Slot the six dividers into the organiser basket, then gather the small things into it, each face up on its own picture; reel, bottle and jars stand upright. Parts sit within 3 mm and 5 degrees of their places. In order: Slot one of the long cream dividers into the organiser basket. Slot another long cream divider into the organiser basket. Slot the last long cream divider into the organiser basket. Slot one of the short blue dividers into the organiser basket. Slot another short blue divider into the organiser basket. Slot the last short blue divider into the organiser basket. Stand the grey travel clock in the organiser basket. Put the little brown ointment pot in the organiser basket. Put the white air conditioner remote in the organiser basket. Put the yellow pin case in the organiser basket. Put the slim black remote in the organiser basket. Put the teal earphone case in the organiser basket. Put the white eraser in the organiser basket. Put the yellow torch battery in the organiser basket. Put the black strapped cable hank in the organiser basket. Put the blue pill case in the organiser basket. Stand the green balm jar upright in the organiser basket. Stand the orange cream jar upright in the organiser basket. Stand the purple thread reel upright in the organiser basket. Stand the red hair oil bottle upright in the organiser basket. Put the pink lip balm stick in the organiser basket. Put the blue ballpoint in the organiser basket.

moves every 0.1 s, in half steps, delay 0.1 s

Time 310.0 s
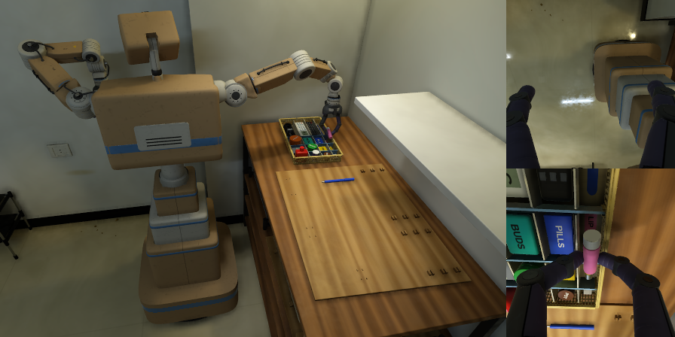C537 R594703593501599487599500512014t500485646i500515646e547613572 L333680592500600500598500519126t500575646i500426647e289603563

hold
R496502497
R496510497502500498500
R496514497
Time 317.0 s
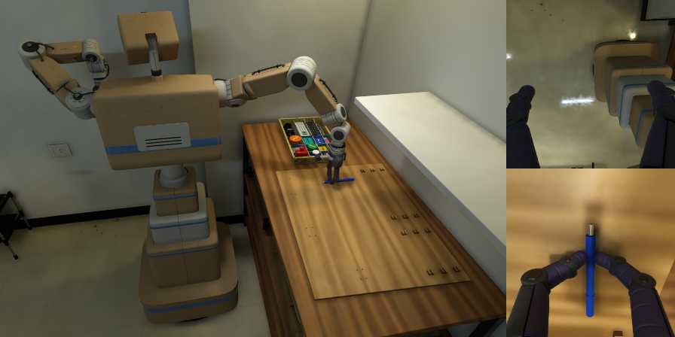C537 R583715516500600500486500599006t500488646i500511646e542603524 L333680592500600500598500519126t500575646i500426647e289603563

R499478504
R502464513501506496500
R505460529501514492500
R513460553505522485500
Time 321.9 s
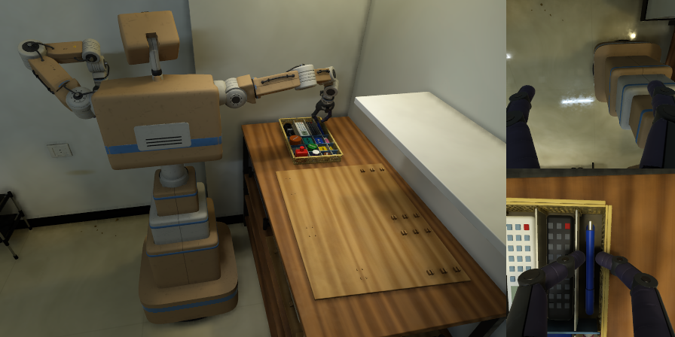C537 R589707630496593536599500511011t500486646i500513646e551624568 L333680592500600500598500519126t500575646i500426647e289603563

hold
Ri500501500
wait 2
R497494495
R497492495
R496492497
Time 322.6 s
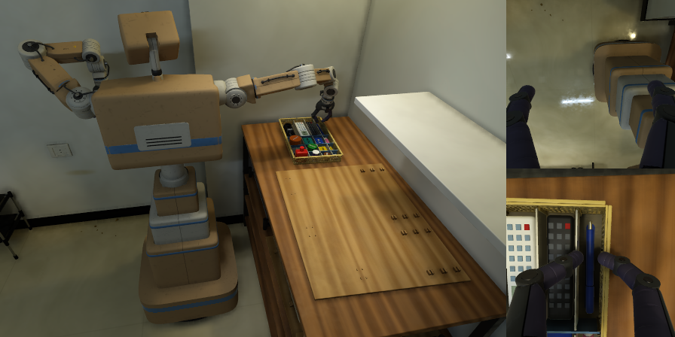C537 R589706630496593536599500511016t500484646i500516647e551624568 L333680592500600500598500519126t500575646i500426647e289603563

hold
hold
R497482493498496498500t500494500i500506500
R500470490497490495500t500482500i500518500
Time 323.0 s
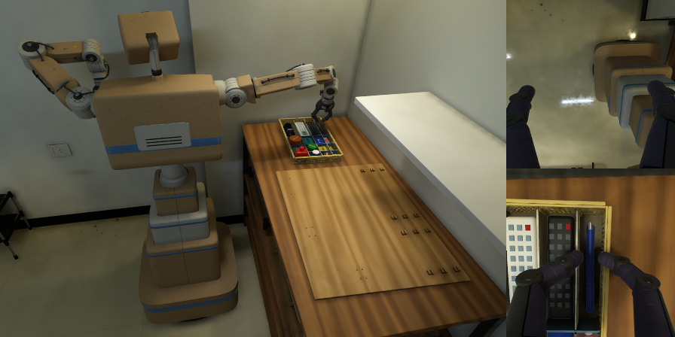C537 R589706630496593535599500511016t500483646i500516647e551624568 L333680592500600500598500519126t500575646i500426647e289603563

R503470482493478491500t500471500i500529500
R504476476490468488500t500464500i500536500
R507480471486458487500t500463500i500539500
R510486465484450485500t500472500i500528500
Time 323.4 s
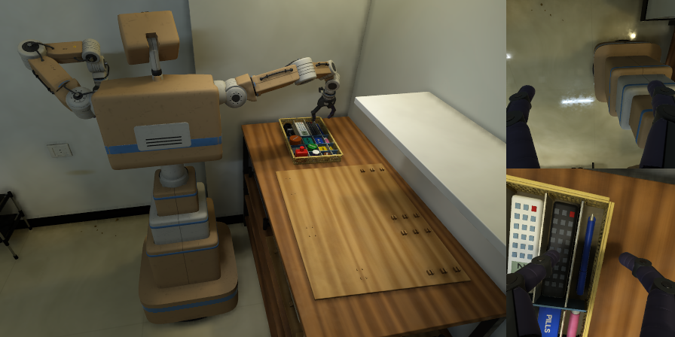C537 R590701627497595530596495526069t500456647i500541647e550618569 L333680592500600500598500519126t500575646i500426647e289603563

R508490465482446485500t500483500i500521499
R506492465482446487500i500510499
R505492462482444489500t500496499
R505494462481446491500
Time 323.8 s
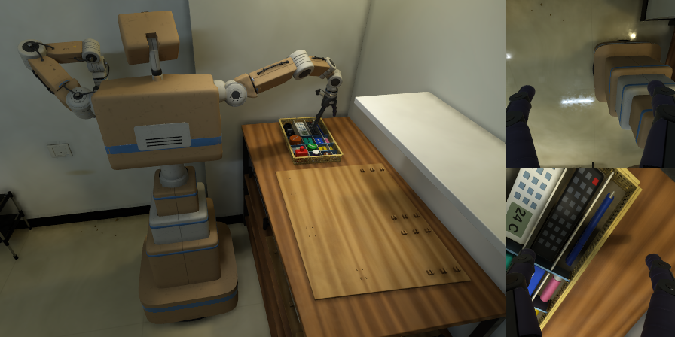C537 R592699620498599517577491563126t500427647i500573647e547614574 L333680592500600500598500519126t500575646i500426647e289603563

R503496462481446495500t500499500
R498496463480446497500
R496496463482444497500t500501500
R494496464482446499500
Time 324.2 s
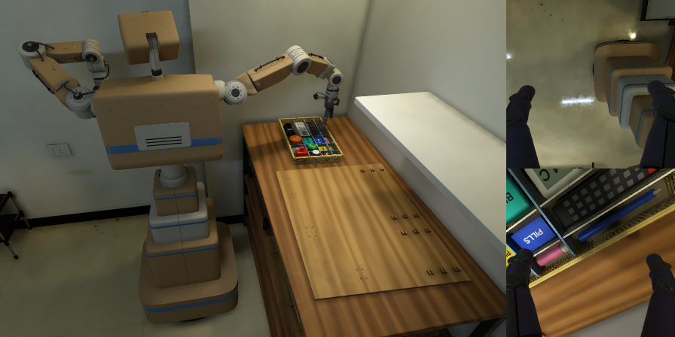C537 R593699611500600500539500592126t500425646i500574647e544611579 L333680593500600500598500519126t500575646i500426647e289603563

R494498464482448501500
R494498466483452503500
R495498471485460504500
R496498477489468502500
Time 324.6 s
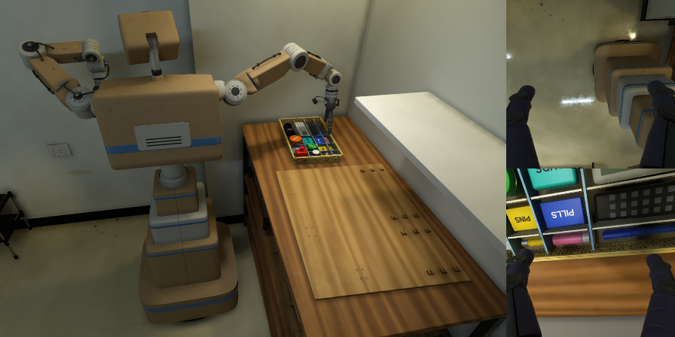C537 R593700604501599489506511599126t500426646i500574647e541609582 L333680592500600500598500519126t500575646i500426647e289603563

R496502485491480503500
R495506491496490501500
R497504495498496500500
R499498496500498500500
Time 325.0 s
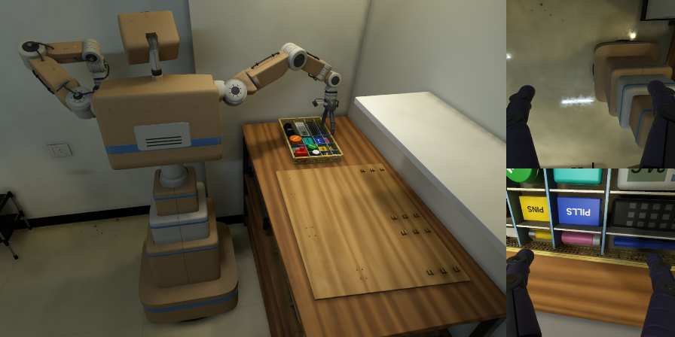C537 R592701601502598482488518598126t500426646i500574647e540609585 L333680593500600500598500519126t500575646i500426647e289603563

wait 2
Rt500499500
Rt500495498i500504498
Rt500486492i500514492
Rt500478485i500523486
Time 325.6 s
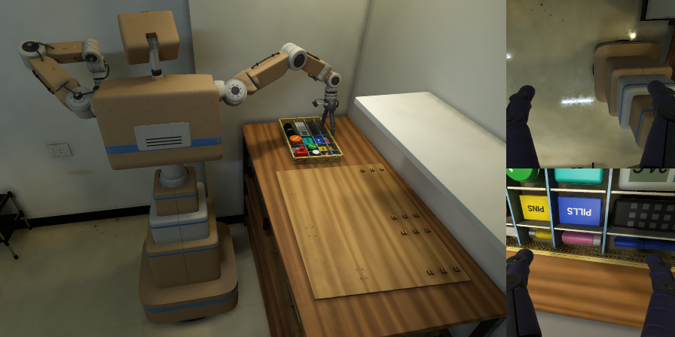C537 R592701601502598482488518598126t500424646i500575647e540609585 L333680592500600500598500519126t500575646i500426647e289603563

Rt500477483i500524484
Rt500484487
Rt500494493i500509493
hold
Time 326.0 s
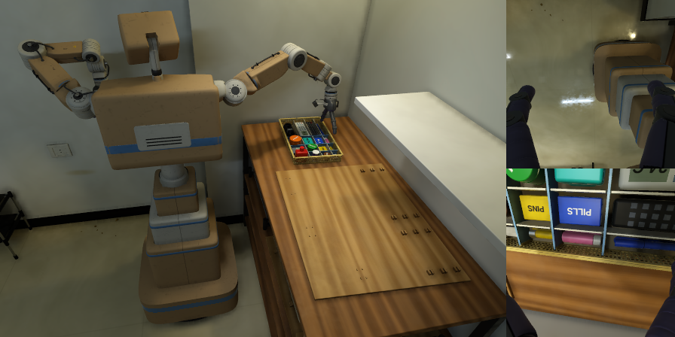C537 R592701601502598482488518598126t500400628i500599632e540609585 L333680592500600500598500519126t500575646i500426647e289603563

hold
R498514498
R498532500
R498538498
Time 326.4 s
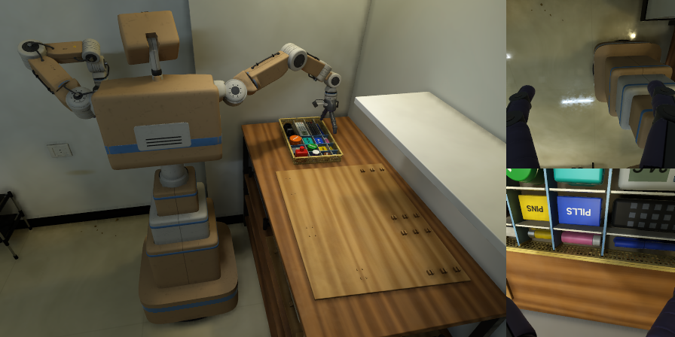C537 R592702601502598482488518598126t500400627i500602629e540610585 L333680592500600500598500519126t500575646i500426647e289603563

R498538498
R498530498
R498526498
R498520498
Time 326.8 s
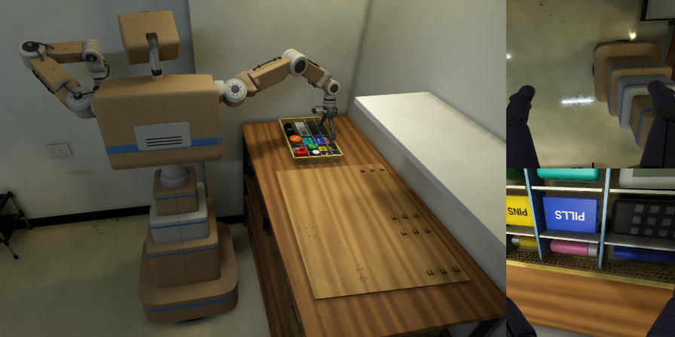C537 R592711601502598482488518598126t500400627i500602629e542616586 L333680592500600500598500519126t500575646i500426647e289603563

R499518496
R499510492
R498504489
R498502487i500496503
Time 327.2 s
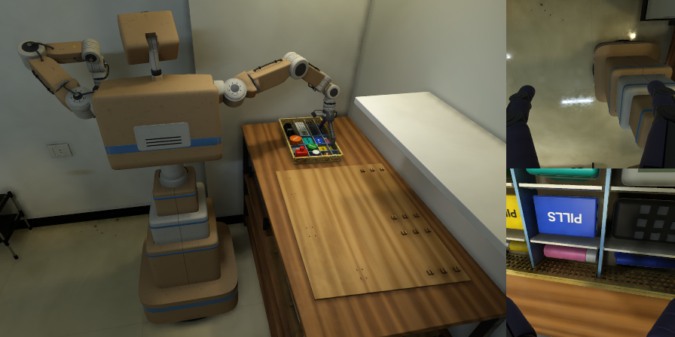C537 R593715601502599483488517598126t500400627i500605626e543618585 L332680592500600500598500519126t500575646i500426647e289603563

R498500486
R498500486i500494504
Ri500494504
R497496491i500494504
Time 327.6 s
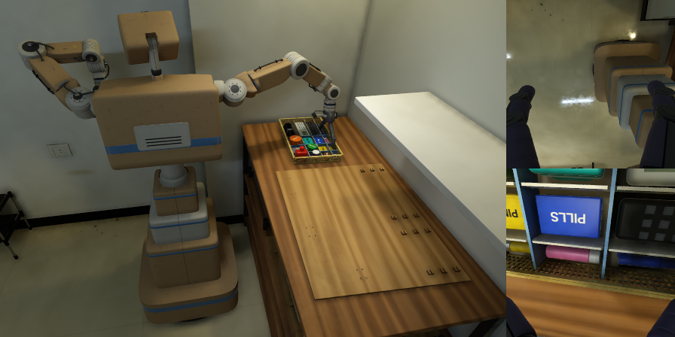C537 R593715600502599485487516598126t500400627i500604627e543618584 L332680593500600500598500519126t500575646i500426647e289603563

R497492491
R497490491
R497486491
R497476493i500499500
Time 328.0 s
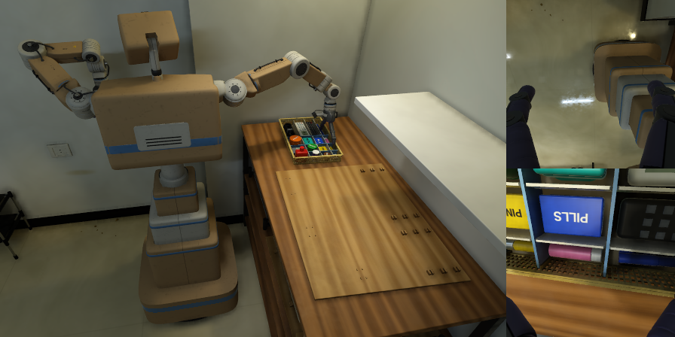C537 R593714599502599484488516598126t500400627i500599630e543617583 L333680593500600500598500519126t500575646i500426647e289603563

R497466495i500502499
R496462497i500504497e488476508
R496468497i500505497
R498480498
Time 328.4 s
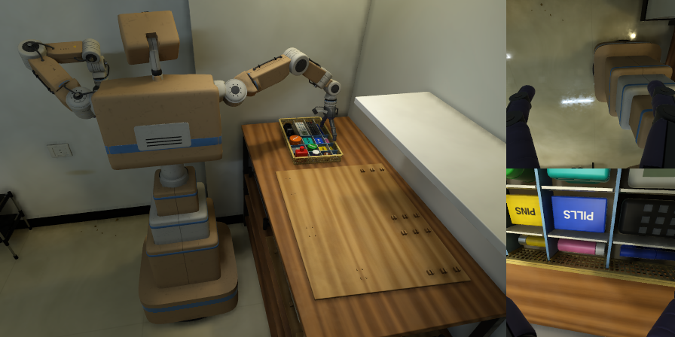C537 R593709599502598483488518598126t500400627i500600630e542613584 L333680592500600500598500519126t500575646i500426647e289603563

hold
hold
hold
R496476497
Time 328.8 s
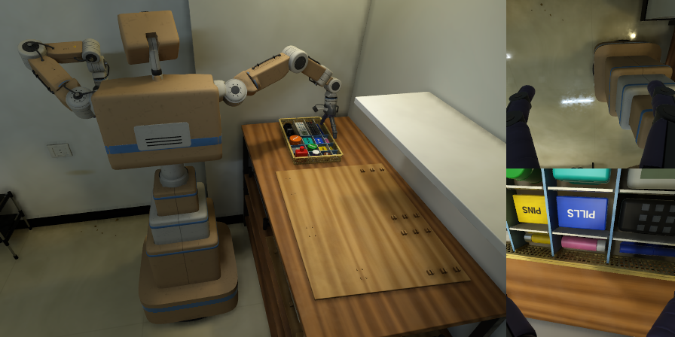C537 R593707599502598482488518598126t500400627i500603628e541611584 L333680592500600500598500519126t500575646i500426647e289603563

R496454497
R494434497
R492424497501502504500
R486428498505502509500
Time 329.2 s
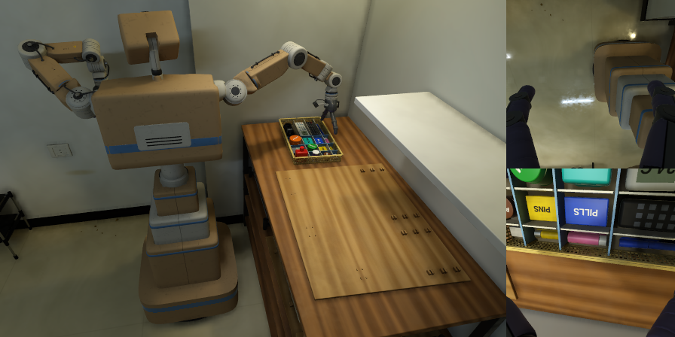C537 R592698599502598483488518598126t500400627i500603629e539606583 L333680592500600500598500519126t500575646i500426647e289603563

R478442498506502513500
R467456500509502520500
R457468501512502526500
R455480500511502528500
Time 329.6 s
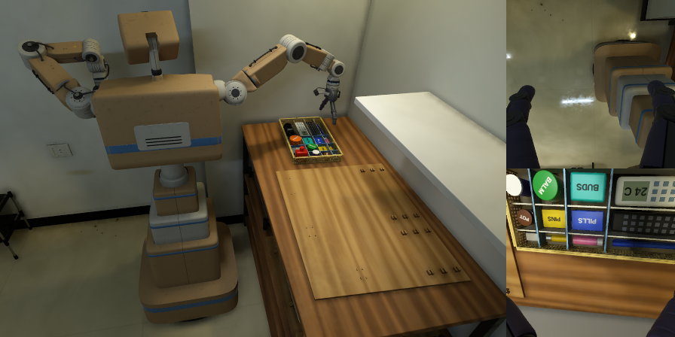C537 R588686599492599487488512599126t500400627i500603629e538599579 L333680592500600500598500519126t500575646i500426647e289603563

R457492501512502526500
R467498500509502520500
R478498498506500513500
R486496498
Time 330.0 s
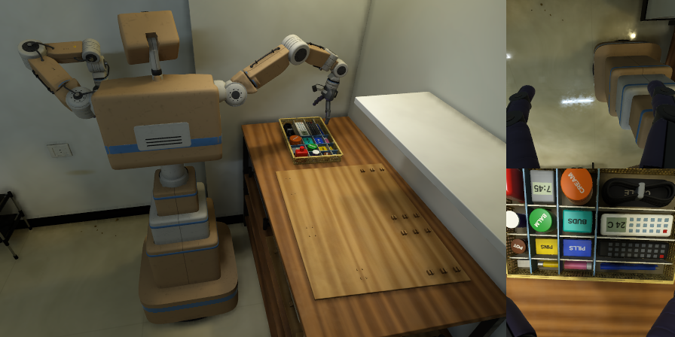C537 R579684600474596495488502599126t500400627i500603629e540599574 L333680592500600500598500519126t500575646i500426647e289603563

R492496499502500502500
hold
hold
hold
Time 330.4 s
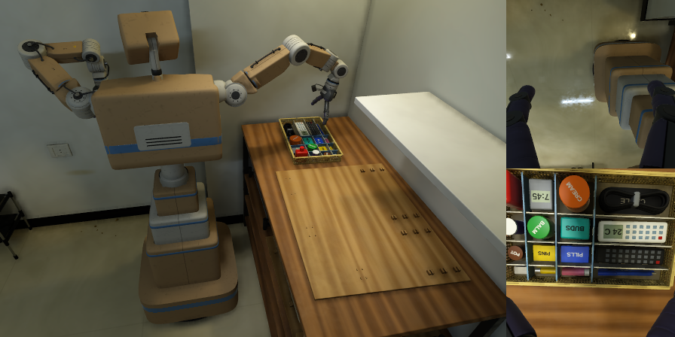C537 R577684600471596496488500599126t500400627i500603629e541599573 L333680592500600500598500519126t500575646i500426647e289603563

hold
hold
hold
hold
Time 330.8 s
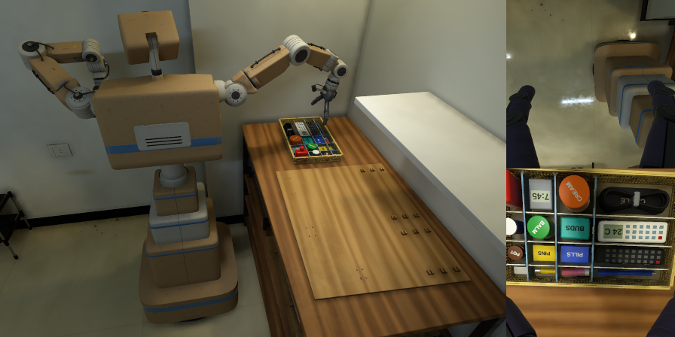C537 R577684600471596496488500599126t500400627i500603629e541599573 L333680592500600500598500519126t500575646i500426647e289603563

hold
hold
hold
hold
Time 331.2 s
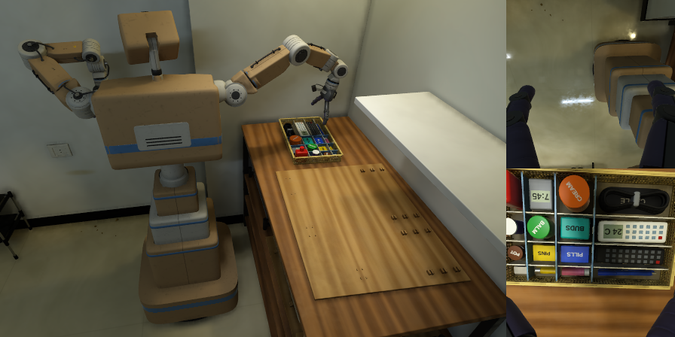C537 R577684600471596496488500599126t500400627i500603629e541599573 L333680592500600500598500519126t500575646i500426647e289603563

done
